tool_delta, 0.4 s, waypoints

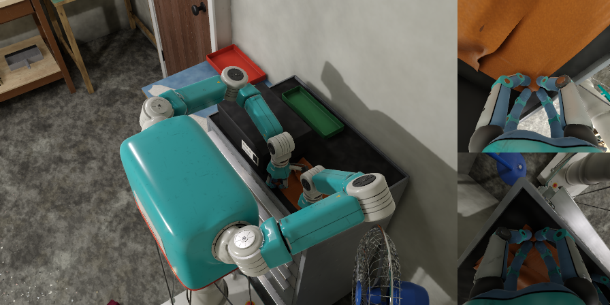R 221 1308 790, 1 100 0, -52 1 85, 13, tips 0 -14 120, 12 0 120, 0 12 120, -12 0 120. L 126 1306 931, 0 100 0, 51 0 -86, 17, tips 0 15 122, 16 0 122, 0 -15 122, -15 0 122. Base. Camera 2277, -3 77 64, 100 4 0

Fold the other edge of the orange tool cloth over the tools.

R499508503500500500487t500512494i483500490m500482490r518500490 L500508503500500500483t500490496i485500493m500514493r515500493 B500500500
